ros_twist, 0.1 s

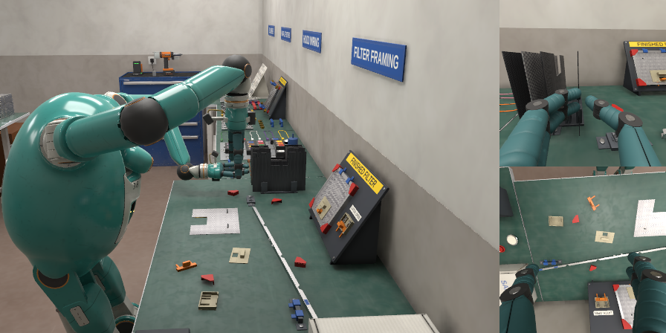R 448 -236 322, 0 0 -100, 0 100 0, 126, tips 0 -75 146, 12 74 147, -12 74 147. L 501 388 99, 100 -6 1, -6 -100 -6, 6, tips 0 12 145, 12 -10 146, -12 -11 147. Base. Camera 410 -1377 676, 6 95 -30, 100 -6 0

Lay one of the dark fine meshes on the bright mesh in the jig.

right_twist: {linear: {x: 0.000, y: 0.000, z: 0.000}, angular: {x: 0.00, y: 0.00, z: 0.00}}
right_gripper: {position: 0.126}
right_thumb: {thumb_x: 0.000, thumb_y: 0.000, thumb_z: 0.000}
right_index: {index_x: 0.000, index_y: 0.000, index_z: 0.000}
right_middle: {middle_x: 0.000, middle_y: 0.000, middle_z: 0.000}
left_twist: {linear: {x: 0.010, y: 0.012, z: 0.002}, angular: {x: -0.16, y: 0.08, z: 0.13}}
left_gripper: {position: 0.006}
left_thumb: {thumb_x: 0.000, thumb_y: 0.000, thumb_z: 0.000}
left_index: {index_x: 0.000, index_y: 0.000, index_z: 0.000}
left_middle: {middle_x: 0.000, middle_y: 0.000, middle_z: 0.000}
cmd_vel: {linear: {x: 0.000, y: 0.000}, angular: {z: 0.00}}
